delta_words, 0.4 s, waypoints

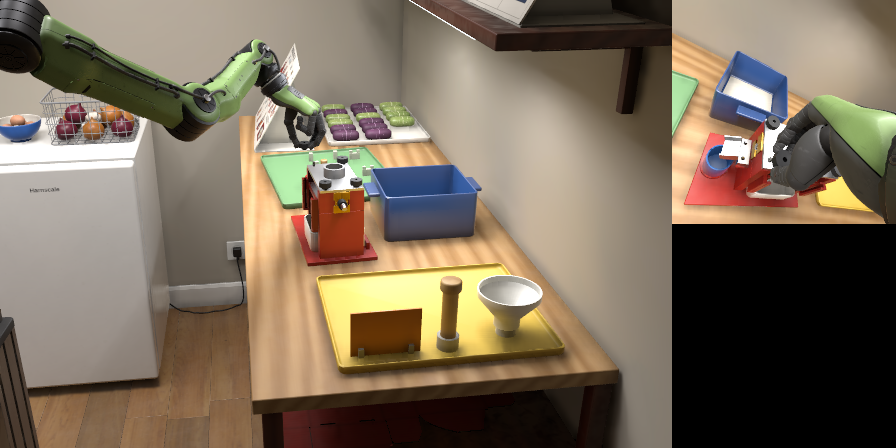R -74 532 1668, 3 100 0, 99 -3 -16, 17, tips 14 27 124, 24 57 125, 6 61 125, -10 43 56. Base. Camera 763, 0 40 91, 100 1 0

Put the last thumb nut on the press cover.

R right 18 down 13 near 3 tipleft 1 close 15t503518495i498490496m500492497r500500500 B500500500
